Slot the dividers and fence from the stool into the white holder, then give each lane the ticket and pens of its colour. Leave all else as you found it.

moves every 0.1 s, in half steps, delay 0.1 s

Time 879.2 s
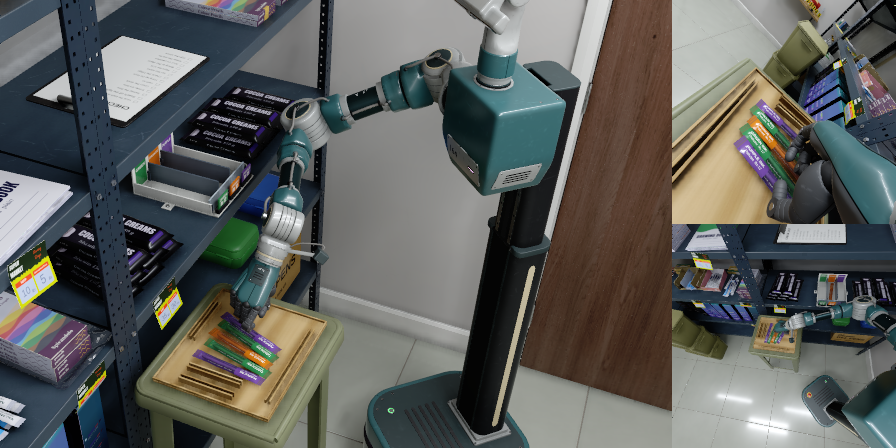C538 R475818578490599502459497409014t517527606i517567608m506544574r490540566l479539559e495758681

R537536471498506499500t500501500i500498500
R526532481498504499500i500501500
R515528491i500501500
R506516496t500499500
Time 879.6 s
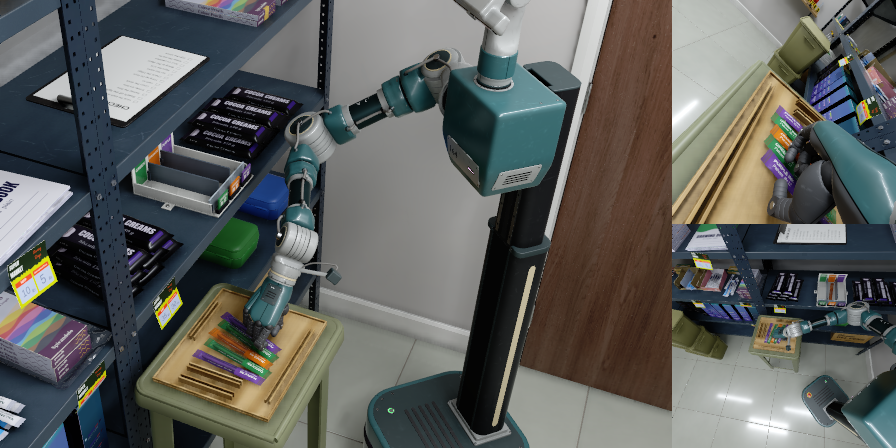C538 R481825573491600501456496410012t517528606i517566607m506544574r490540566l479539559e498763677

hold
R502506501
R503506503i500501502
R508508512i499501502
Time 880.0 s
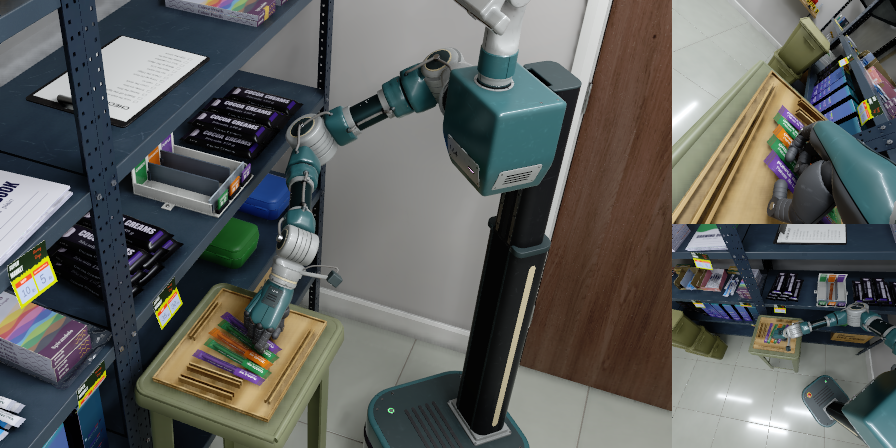C538 R481825573491600500456496410013t517527606i518566606m506544574r490540566l479539559e498763677

R510508522i499502503
R511510529
R510508526
R507510514
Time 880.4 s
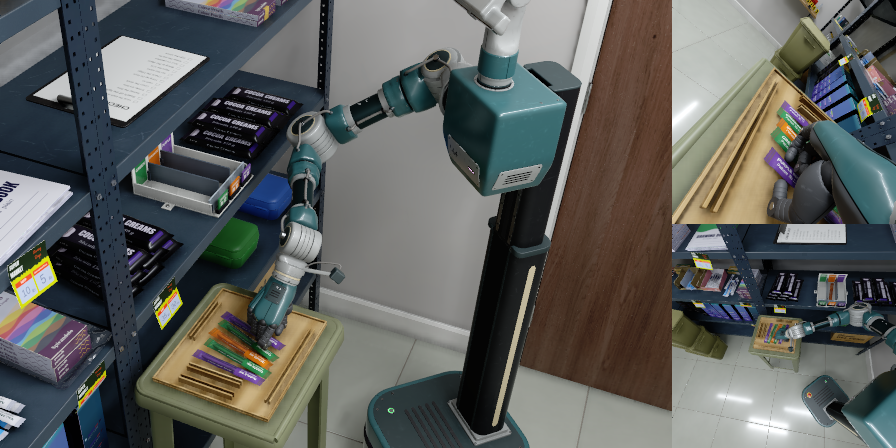C538 R482826578490600500456496410014t517527606i517568609m506544574r490540566l479539559e498764681

R505510504i500499500
R502510501
R502510501
Ri500499500
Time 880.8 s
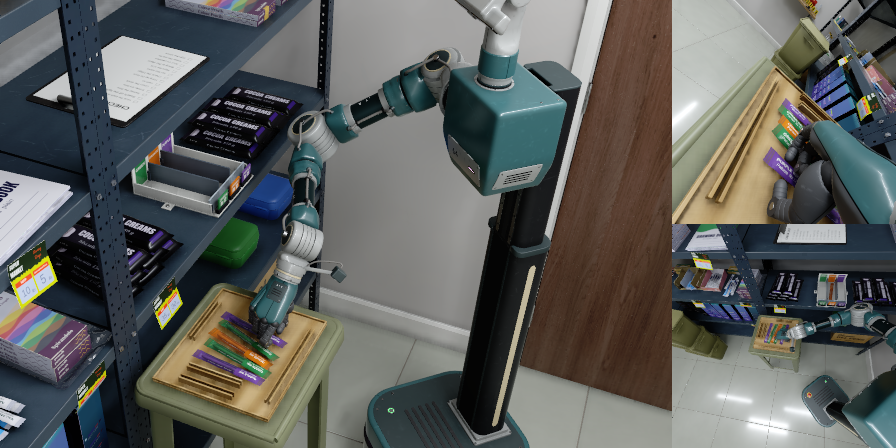C538 R482826578490600499456495410014t517527606i517567608m506544574r490540566l479539559e499764682

hold
hold
R503504503i500499500
R502500505
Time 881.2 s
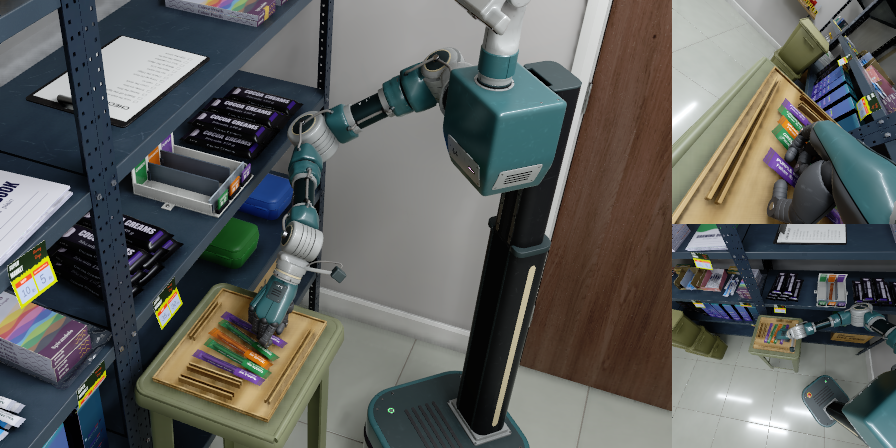C538 R482826578490600499456495410014t517527606i517567608m506544574r490540566l479539559e499764682

R504500511
R507500514
R507504510
R504506502
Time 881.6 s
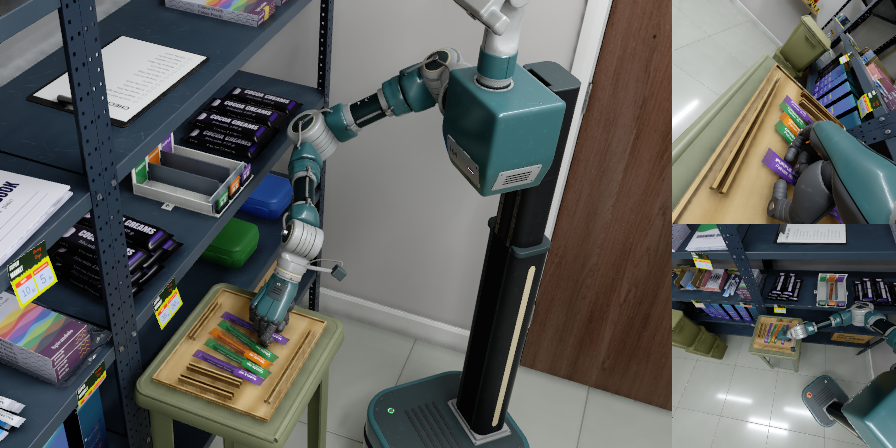C538 R483827580491600501456496410013t517527606i517566608m506544574r490540566l479539559e499764683

R502506496
Ri500501500
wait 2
Rt500505500i500496500
hold
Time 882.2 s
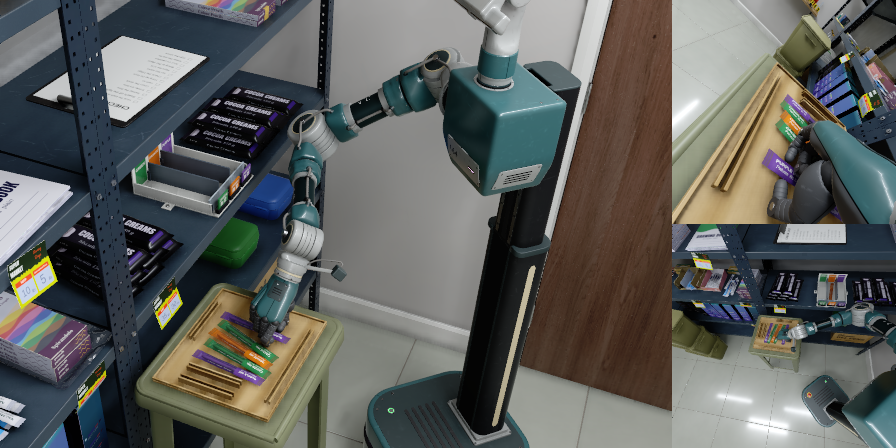C538 R483827580491600501456497410013t517527606i517566607m506544574r490540566l479539559e499765683

Ri500495501
Rt500500501i500500501
Rt500500499i500499499
Rt501501499i501497499m500500497r500500497l500501498
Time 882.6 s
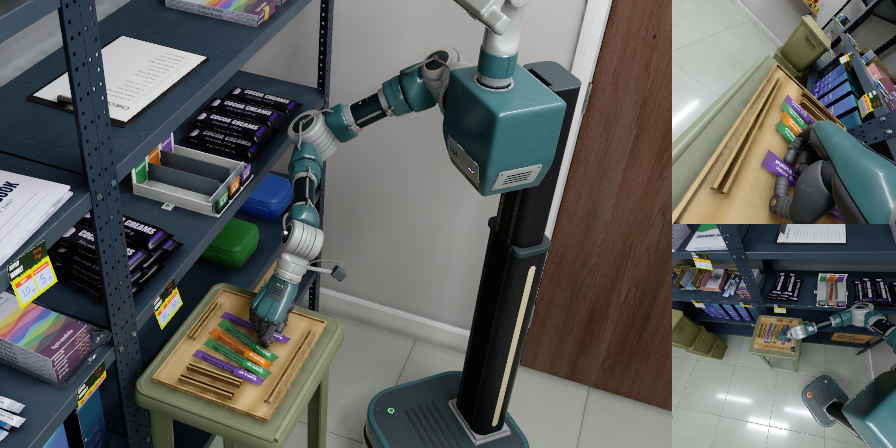C538 R483827580491600500456496410008t517530606i518563607m506544574r490540566l479539559e499765683

R502494501l501500497
R503480499t501503500i501496499m500500497r500500497l501500497
R503458499i500496499m500500497r500500497l500500498e486476502
R503438499t500504499i500496499m500500497r500500497l500500498
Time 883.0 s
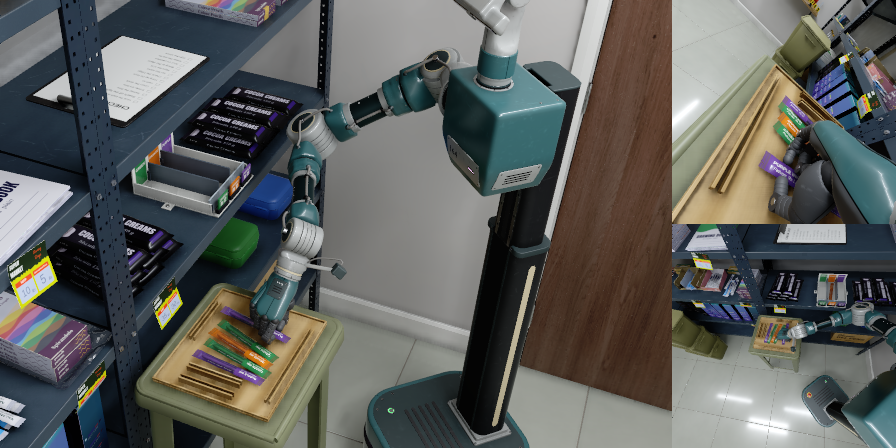C538 R483823580491600501456496410007t518531606i518561607m506544570r490540562l479539556e498763684

R503418503t500505498m500500497r500500497l500501498
R503404508i501495498m500500497r500501497l501501498
R507404529501498498500m500500497l500501498
R510418561m500500497r500501498l500501498e487452562
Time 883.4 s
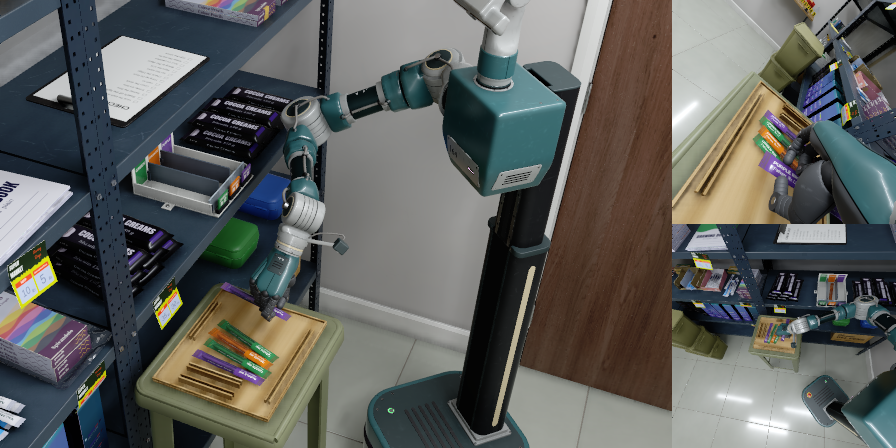C538 R483805582491600501457497410007t518531606i518562608m506544566r490541559l479540553e494754687

R511440588499496497500e498456591
R514460605499494497500m500501498r500501498l500501499
R516472610500494496500
R515476608500496496500
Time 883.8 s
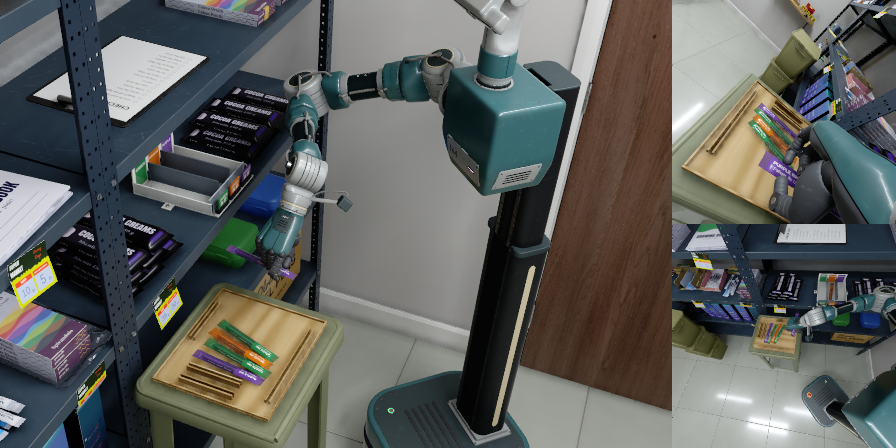C538 R486795603493600499460496409007t518531607i518562608m506545563r490542557l478542552e496746709

R515476608500496496500r499501499l500500499
R514476610499494497500
R514476610499494497500
R514476610500494496500
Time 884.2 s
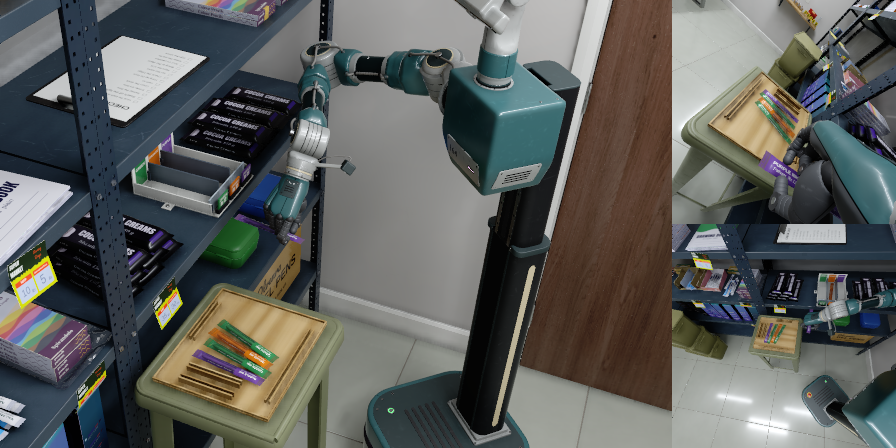C538 R488790626494600498463496407007t518531607i518562608m506545563r490542556l478542551e506738732

R514476610500494496500
R514476610500494496500
R512476611
R507476611499496497500
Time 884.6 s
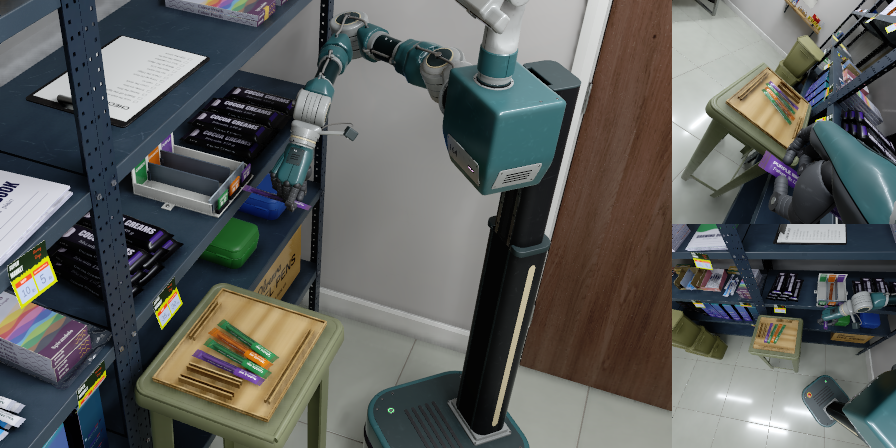C538 R491785650497600498467497406007t518531607i518562608m506545563r490542556l478542551e524726751

R491480608500496496500
R469486602498496495500
R444494591499496493500
R423500579499498493500
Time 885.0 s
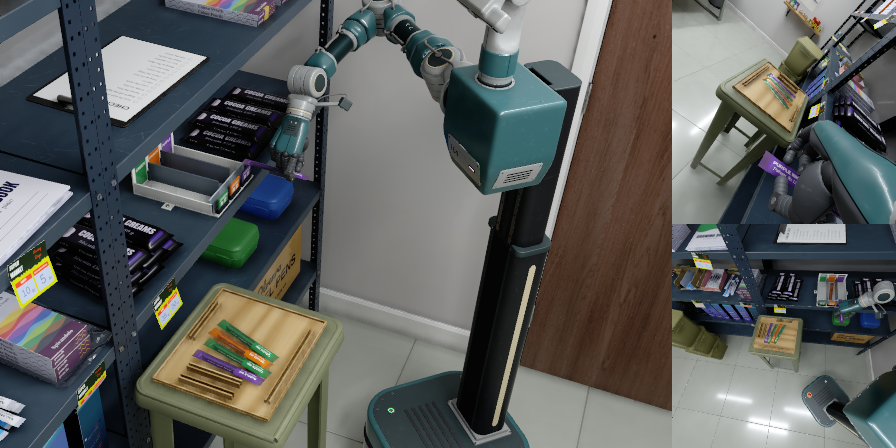C538 R487782669500600496469496405007t518531607i518562608m506545563r490542556l478542551e538718758

R413504566498498490500
R411506557496498489500
R413510547496498485500
R416510541496500480500
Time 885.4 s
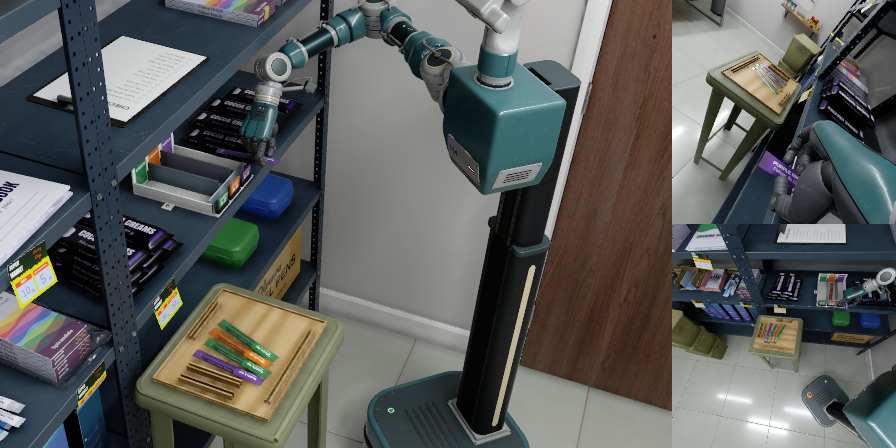C538 R469783683508599493470496405007t518531607i518562608m506545563r490542556l478542551e535719757

R424510534495500478500
R432510529495500478500e436526458
R440512526495500478500
R444508523494500480500
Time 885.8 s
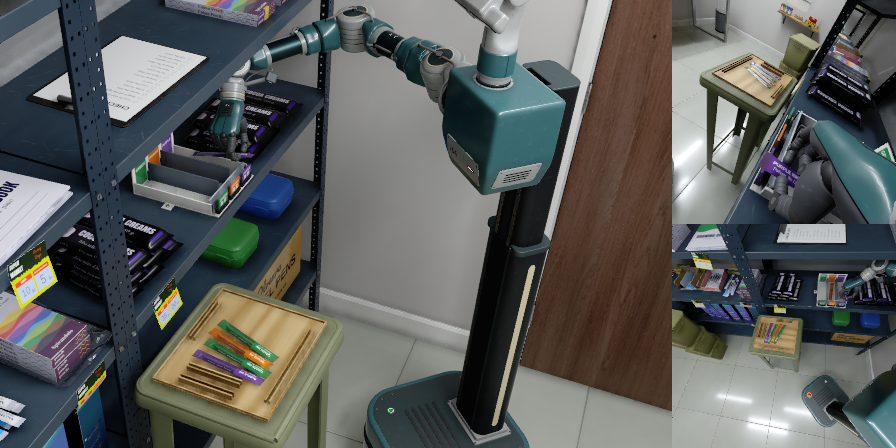C538 R452786690526596488469497405007t518531607i518562608m506545563r490542556l478542551e519727747

R452510518496498480500
R463508514496498485500
R476504509498500490500
hold
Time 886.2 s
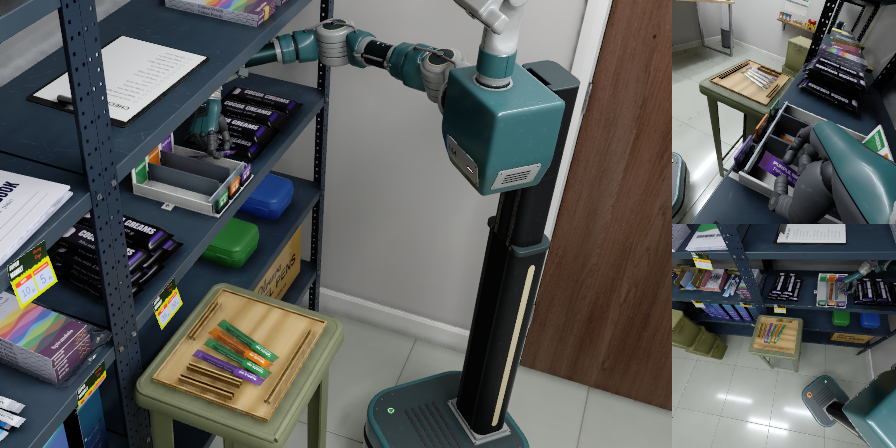C538 R444788693537592485470496405007t518531607i518562608m506545563r490542556l478542551e511731739

hold
hold
hold
R500498500t499502499i500497499
